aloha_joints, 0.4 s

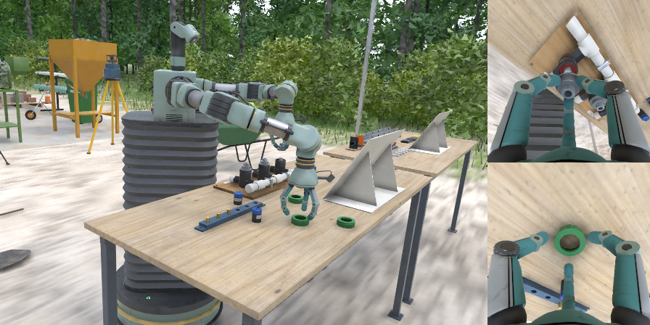R joints 88 70 -106 62 -107 86 -93, 453 -627 40, 0 0 -100, -52 -85 0, 69, tips 0 -43 147, 37 21 146, -37 21 146. L joints 89 -5 -84 72 -132 117 -20, 499 -108 154, 0 0 -100, 54 -84 0, 32, tips 0 21 146, 20 -12 146, -23 -14 146. Torso joints 347. Base. Camera 101 -1774 484, 13 96 -24, 99 -12 6
[1.554, -0.080, -1.467, 1.264, -2.309, 2.046, -0.344, 0.22, 0.000, 0.021, 0.146, 0.020, -0.012, 0.146, -0.023, -0.014, 0.146, 1.528, 1.228, -1.858, 1.082, -1.868, 1.510, -1.629, 0.49, 0.000, -0.043, 0.147, 0.037, 0.021, 0.146, -0.037, 0.021, 0.146, 0.347, 0.000, 0.000, 0.000]

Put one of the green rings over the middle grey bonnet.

[1.487, -0.072, -1.492, 1.269, -2.335, 1.988, -0.319, 0.12, 0.001, 0.015, 0.143, 0.005, -0.006, 0.139, -0.005, -0.006, 0.138, 1.462, 1.203, -1.846, 1.033, -1.826, 1.452, -1.637, 0.42, 0.000, -0.038, 0.147, 0.033, 0.019, 0.146, -0.033, 0.019, 0.147, 0.347, 0.000, 0.000, 0.000]
